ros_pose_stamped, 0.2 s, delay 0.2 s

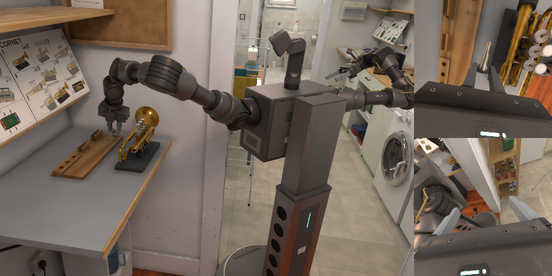R 196 -428 301, 32 81 -49, 87 -46 -19, 110. L 330 667 151, 32 -3 -95, -61 -77 -18, 26. Base. Camera -888 944 699, 78 -46 -43, -49 -87 5
right_pose: {position: {x: 0.1963, y: -0.4282, z: 0.3014}, orientation: {x: -0.762, y: -0.406, z: -0.385, w: 0.326}}
right_gripper: {position: 0.1100}
left_pose: {position: {x: 0.3299, y: 0.6672, z: 0.1505}, orientation: {x: -0.928, y: 0.334, z: -0.159, w: 0.041}}
left_gripper: {position: 0.0258}
base: {forward: 0.0000, left: 0.0000, turn_left: 0.000}

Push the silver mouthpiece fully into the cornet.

right_pose: {position: {x: 0.1963, y: -0.4281, z: 0.3014}, orientation: {x: -0.762, y: -0.405, z: -0.385, w: 0.326}}
left_pose: {position: {x: 0.2238, y: 0.6781, z: 0.1619}, orientation: {x: -0.922, y: 0.338, z: -0.170, w: 0.083}}
left_gripper: {position: 0.0000}
